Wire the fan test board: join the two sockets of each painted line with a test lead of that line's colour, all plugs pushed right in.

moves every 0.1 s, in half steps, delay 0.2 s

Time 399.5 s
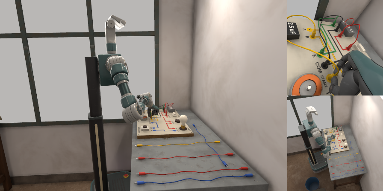C512 R515619576490599510572500569001t517534607i519554607m507545563r490542556l478541551e483574474

R506484491t500494500i499507500m500500502r500500502l501500501
R515472484501502501500t501496499i499507500m500499505r500500504l501499504
R522462477500504506500t501499500i499506501m500500506r500499503l501499503
R533452460497510514500m499500506r500499506l501499505
R539450443495516526500t500501500m499500505
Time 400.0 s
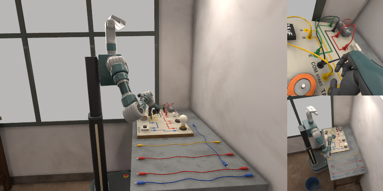C512 R517614573490599510573500569010t517528606i518562607m507544567r490541559l478540554e485572472

R543454422491526536500m500499504r500500504l500499504
R538462406487536543500m500499503r500500502l500500502
R524472395481542543500r500500502
R508484391474546541500l500500501
R496492395469550537500
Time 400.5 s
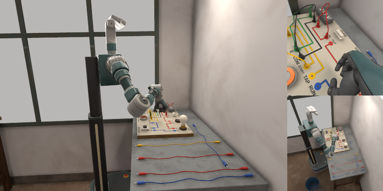C512 R527603554464593509583527549009t517530607i518564608m506543574r490540565l479539559e492560462

R489498400467552532500
R480502406465554527500
R475506408464554523500
R470510413464556520500
R468514416463558518500e487460473
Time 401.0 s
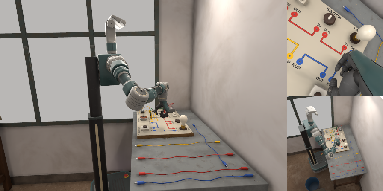C512 R524601527442581508581559498009t517530607i518564608m506543574r490540566l478539560e491547452

R463516420462558516500e488460475
R459518421461556512500e486464478
R455522423461556509500
R452526426460556506500
R448530430459556505500
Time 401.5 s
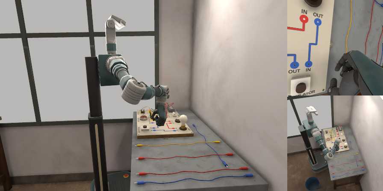C512 R515604505437576514556558441009t517530607i518564608m506543574r490540566l478539560e487537446

R445532433458554503500
R441538437455552501500
R438542443452550498500
R440542456455544498500
R450538465462534496500
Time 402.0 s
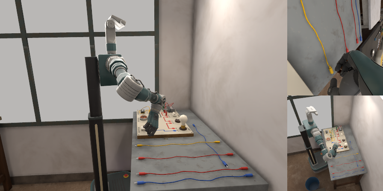C512 R501613487442580515515528405009t517530607i518564608m506543574r490540566l478539560e483532442

R461530477472524498500
R474520486480516497500
R486510495489508500500
R494502500
hold
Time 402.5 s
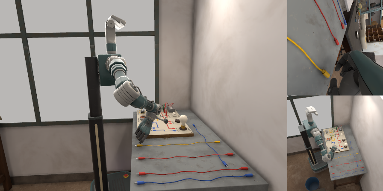C512 R491622479447584506490501400009t517530607i518564608m506543574r490540566l478539560e479539443

hold
R500506503500492503500
R503516503500486508500
R504524504500482511500
R504528504500480511500e510528518
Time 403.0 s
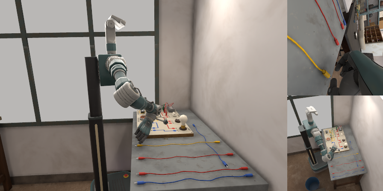C512 R491623479445583504494501400009t517530607i518564608m506543574r490540566l478539560e479540444

R501528501499486507500e512518514
R500526500e510512510
R499520501e504506504
R499514501500500500500
hold
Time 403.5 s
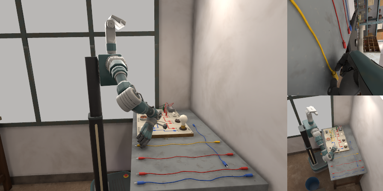C512 R492629479439579497505500400009t517530607i518564608m506543574r490540566l478539560e481547448

hold
Rt501502501i500498501
R499502501t500505501i500496501
R499502501501500501500
Rt501504500i501495500
Ri501495500
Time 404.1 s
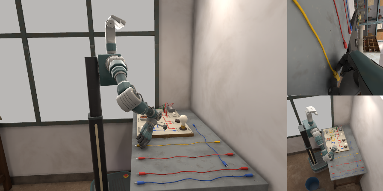C512 R492630478439579497505500400007t517531607i518564608m506543574r490540566l478539560e482547448

R497504506i501495500
Rt500501500i500495500
Rt500502500i500495500
Rt500498499i500499499
Rt501502498i501496498m500500499r500500499l501500499
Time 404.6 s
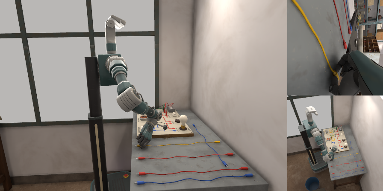C512 R492630478439579497505500400002t517535607i518561608m506543574r490540566l478539560e482547448

Rt501506496i501492496m500500497r500500497l501500497
R499496504t502514493i503486493
R499488504t503518489i504481489m500500497r500500497l501500497
R501472501504498501500t502517490i502483489m500500497r500500497l501500497
R508454500507494504500t502516491i501484490m500500497r500500497
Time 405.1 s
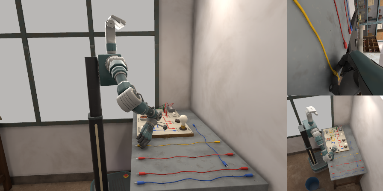C512 R492630479438579497505500400000t518536605i519559607m506543571r490540564l479539557e482547448

R524434495514486505500t501511494i501488493m500500497r500500497l500500498
R537420494521478510500t501508496i500491495m500500497r500501497l500500498
R551406494530470515500m500500497l500501498
R561398495534462516500m500500497r500501498l500501498
R566394495536458515500
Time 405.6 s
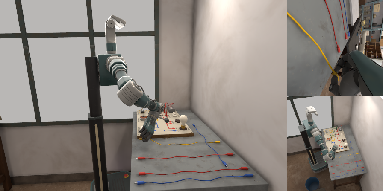C512 R497616478435576499514511402000t517536606i518559608m506543567r490540559l479539554e484537444

R566392498534456511500m500501498r499501498l500501499
R568390502531454508500
R567390506530452504500
R565390510530450501500t501510494i502490494m500501500r500502499l500501499
R562390513528452497500t501509495i502491495
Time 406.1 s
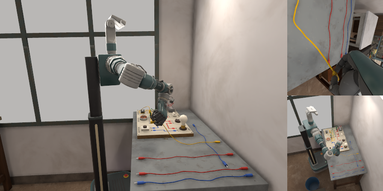C512 R514588477428569495545541421001t518536606i518559608m506544563r490541556l478541551e486516440

R560392519530454492500
R558396526530456490500t501511494i502489493
R554400533529458484500t501510495i502490494
R547406540531460483500t502512493i503488492
R540412547534464480500t502514492i503486491
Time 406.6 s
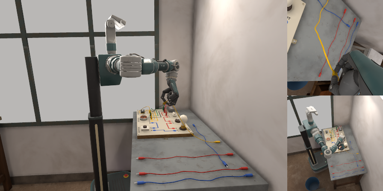C512 R531560480436575484574555460001t518536606i518559608m506545563r490543556l478542550e486507439

R535420556535468478500t502515491i502484490
R528428563536470480500t502517489i500483488
R522436572538472481500t503519488i504481487
R514444580538474484500
R508452586539476488500
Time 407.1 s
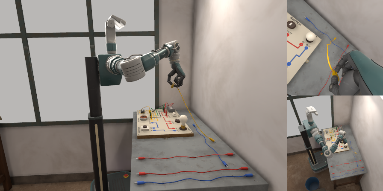C512 R543538493455589491589545503001t518536606i518559608m506545563r490543556l478542550e489510440

R501462590539476491500
R494470592538476492500
R486478595537478497500
R483486598535480501500
R479494599533480504500t501518488i504482488
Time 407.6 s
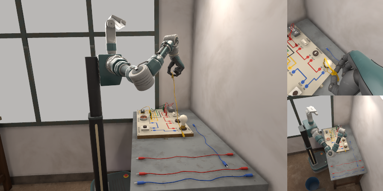C512 R546527516465593515589528536001t519536606i518558608m506545563r490543556l478542550e498521446

R475502598530480507500t501516490i504484489m500500499
R470506597527482509500t500512493i503488492r500501499
R469510595524482510500t499508495i502491494
R467516594523484511500
R466520595520484511500i498491495
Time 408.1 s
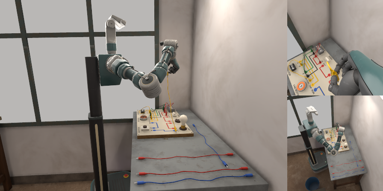C512 R540526542457584533579518558001t519536606i520558608m506545562r490543555l478542550e509533457

R463524592519486510500r500499501
R462528591516486510500t502511495i502489494
R459534588513488510500t502513493i502487492
R459538588513490510500t503515492i503485491
R459542585511492508500t503517490i500484489
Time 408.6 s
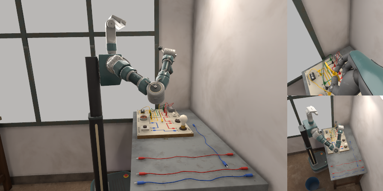C512 R531531567444573540568514572001t517535606i519558608m506545562r490543556l478542550e516545471

R456548583509492506500t504514492i498486490
R453556583507494504500t504517490i503484488
R450564583t503519488i504482487
R450574580503500500500t502520487i504482487e474556550
R449582576
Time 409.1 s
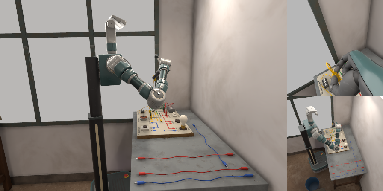C512 R520543589436565541561512578001t519535606i518558608m506545562r490543556l478542550e517558486

R449590570501504496500
R450596563498508493500
R454604559498510490500
R460608556497512486500
R470608554500514486500
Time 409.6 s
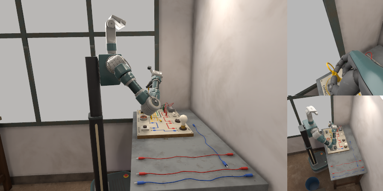C512 R508566608438566542563510577001t519535606i519558608m506545562r490543556l478542550e508572498

R481604554504514487500
R499600555510510496500
R515596554514508503500
R526588542517506511500
R529576531517504514500
